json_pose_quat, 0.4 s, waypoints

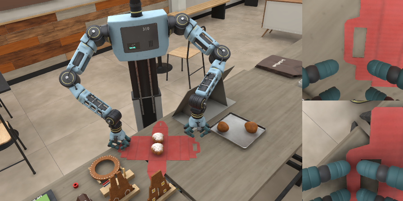R 365 -203 -3, 0 -1 -100, 21 98 -1, 6, tips 19 -10 109, 19 12 109, -19 12 109, -19 -10 109. L 440 221 64, 2 -1 -100, -17 -98 1, 28, tips 19 22 109, 19 -22 109, -19 -22 109, -19 23 109. Base. Camera 1357 -56 939, -83 5 -55, 13 99 -10
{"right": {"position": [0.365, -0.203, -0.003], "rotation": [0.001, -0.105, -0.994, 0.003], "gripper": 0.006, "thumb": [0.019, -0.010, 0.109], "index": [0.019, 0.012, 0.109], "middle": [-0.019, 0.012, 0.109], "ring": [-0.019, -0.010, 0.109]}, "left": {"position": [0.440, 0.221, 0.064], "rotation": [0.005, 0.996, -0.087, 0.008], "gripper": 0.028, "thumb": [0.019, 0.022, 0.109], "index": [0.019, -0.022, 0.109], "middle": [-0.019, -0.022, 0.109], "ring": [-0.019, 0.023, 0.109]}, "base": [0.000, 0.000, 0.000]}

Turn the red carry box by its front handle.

{"right": {"position": [0.364, -0.209, -0.004], "rotation": [0.001, -0.077, -0.997, 0.003], "gripper": 0.000, "thumb": [0.019, -0.007, 0.107], "index": [0.019, 0.006, 0.105], "middle": [-0.019, 0.005, 0.105], "ring": [-0.019, -0.004, 0.104]}, "left": {"position": [0.435, 0.222, 0.062], "rotation": [0.000, 0.997, -0.080, 0.001], "thumb": [0.019, 0.022, 0.110]}}
